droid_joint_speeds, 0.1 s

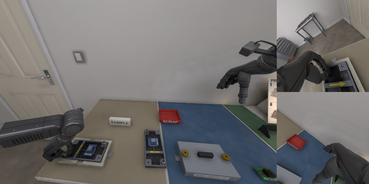R joints 115 57 -67 93 -101 96 -147, 534 -326 310, 0 0 -100, 100 0 0, 96, tips 15 -12 123, 21 106 124, 4 106 125, -13 107 122, -28 104 102. L joints 114 64 -113 121 78 -114 159, 383 385 42, 0 0 -100, 28 -96 0, 20, tips 15 -29 124, 24 -64 125, 6 -64 125, -10 -40 66, -21 -39 59. Torso joints 191. Base. Camera 165 9 501, 87 9 -48, 10 -100 -1

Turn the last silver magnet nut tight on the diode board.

[0.00, 0.00, 0.00, 0.00, 0.00, 0.00, 0.00, 0.00, 0.000, 0.000, 0.000, 0.000, 0.000, 0.000, 0.000, 0.000, 0.000, 0.000, 0.000, 0.000, 0.000, 0.000, 0.000, 0.00, 0.00, 0.00, 0.00, 0.00, 0.00, 0.00, 0.81, -0.001, -0.025, 0.000, 0.000, 0.025, 0.000, 0.000, 0.020, 0.000, 0.000, 0.000, 0.000, 0.000, 0.000, 0.000, 0.000, 0.000, 0.000, 0.00]
